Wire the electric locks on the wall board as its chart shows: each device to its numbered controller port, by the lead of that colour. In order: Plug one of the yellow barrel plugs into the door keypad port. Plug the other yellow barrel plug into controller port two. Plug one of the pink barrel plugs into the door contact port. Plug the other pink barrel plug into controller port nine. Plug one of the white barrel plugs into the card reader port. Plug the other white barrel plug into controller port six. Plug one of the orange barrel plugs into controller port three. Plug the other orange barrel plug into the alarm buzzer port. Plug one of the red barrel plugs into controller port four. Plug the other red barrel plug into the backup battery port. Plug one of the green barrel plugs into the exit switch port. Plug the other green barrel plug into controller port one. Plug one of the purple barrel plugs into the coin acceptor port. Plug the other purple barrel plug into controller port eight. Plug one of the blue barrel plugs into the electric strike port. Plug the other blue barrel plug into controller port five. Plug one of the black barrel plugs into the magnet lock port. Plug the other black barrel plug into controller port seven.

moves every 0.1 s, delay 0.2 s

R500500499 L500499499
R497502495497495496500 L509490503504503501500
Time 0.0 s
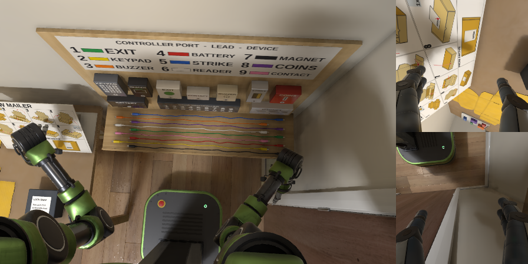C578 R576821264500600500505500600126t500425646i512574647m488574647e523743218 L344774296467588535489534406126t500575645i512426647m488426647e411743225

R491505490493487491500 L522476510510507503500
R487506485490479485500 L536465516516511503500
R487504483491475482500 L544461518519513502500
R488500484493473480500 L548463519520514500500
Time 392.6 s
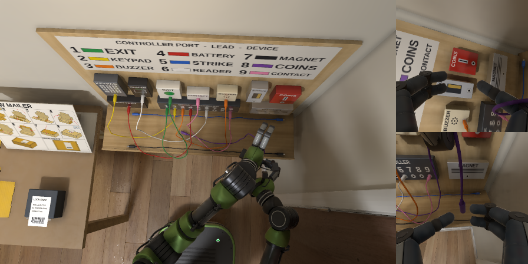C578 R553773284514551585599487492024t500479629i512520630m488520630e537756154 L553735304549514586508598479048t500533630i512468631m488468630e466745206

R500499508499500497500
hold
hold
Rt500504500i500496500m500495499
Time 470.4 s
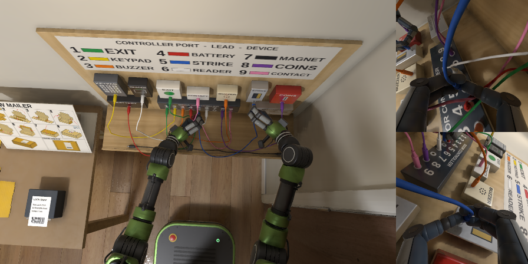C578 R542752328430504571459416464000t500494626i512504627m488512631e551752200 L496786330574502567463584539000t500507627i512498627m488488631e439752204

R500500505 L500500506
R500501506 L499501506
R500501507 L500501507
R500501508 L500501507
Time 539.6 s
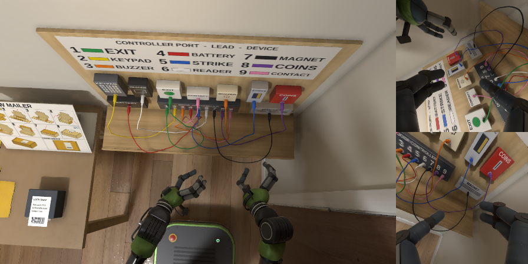C578 R546760275513538592579440514060t500461638i512538638m488538638e537755146 L495759268576502565462583541060t500540638i512462638m488462639e417753149

hold
hold
hold
hold
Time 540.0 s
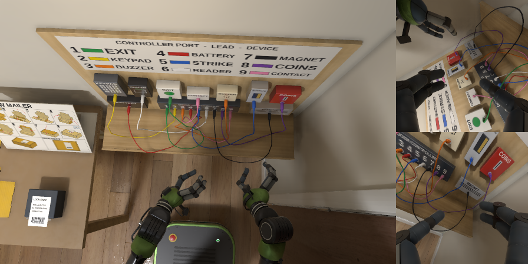C578 R546760275513538592579440514060t500461638i512538638m488538638e537755146 L495759268576502565462583541060t500540638i512462638m488462639e417753149

done
